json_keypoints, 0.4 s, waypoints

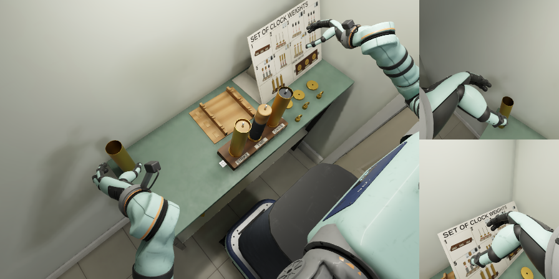R 467 -352 323, 62 44 -64, 57 -82 -1, 67, tips 13 0 104, 20 79 105, 5 79 105. L 468 348 322, 63 -44 -64, -58 -82 0, 66, tips 13 0 105, 20 -79 106, 5 -79 105. Base. Camera 187 331 866, 33 -31 -89, -65 -76 2
{"right": {"points": [391.8, -405.0, 399.7, 441.8, -316.3, 322.8, 491.7, -387.4, 322.3], "thumb": [12.9, -0.4, 104.4], "index": [20.4, 78.9, 105.3], "middle": [5.1, 79.2, 105.3]}, "left": {"points": [392.8, 401.0, 399.4, 443.4, 312.9, 322.3, 493.2, 383.5, 322.7], "thumb": [12.5, 0.0, 104.9], "index": [19.9, -78.9, 105.7], "middle": [5.3, -79.0, 105.2]}, "base": [0.0, 0.0, 0.000]}

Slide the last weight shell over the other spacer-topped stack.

{"right": {"points": [391.8, -405.3, 399.6, 441.8, -316.5, 322.8, 491.6, -387.5, 322.1], "thumb": [12.9, -0.3, 104.5], "middle": [5.1, 79.3, 105.4]}, "left": {"points": [393.0, 401.0, 399.4, 443.6, 313.1, 322.1, 493.3, 383.5, 322.7], "thumb": [12.4, -0.1, 104.9], "index": [19.9, -78.7, 105.7], "middle": [5.2, -78.9, 105.3]}, "base": [0.0, 51.4, 0.000]}
